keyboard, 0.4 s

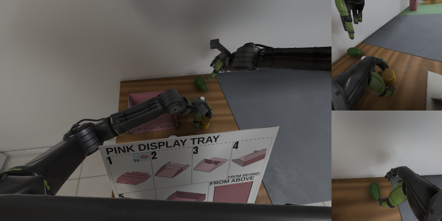R 205 441 509, -31 93 21, 39 -8 92, 63, tips 15 8 125, 24 86 126, 6 86 125, -10 40 66, -22 39 60. L 161 546 311, 36 89 -29, -61 -1 -79, 60, tips 15 -10 125, 23 -85 125, 6 -85 125, -10 -41 66, -21 -39 60. Base. Head 2 56. Camera 575, 0 83 56, 100 0 0

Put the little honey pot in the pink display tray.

R> x2 thumb 0 -2 0 index 0 -1 0 middle 0 1 0 ring 0 0 1 little 1 0 -1 L> d2 f6 s2 x9 thumb 0 -3 0 index 0 4 0 middle 0 5 0
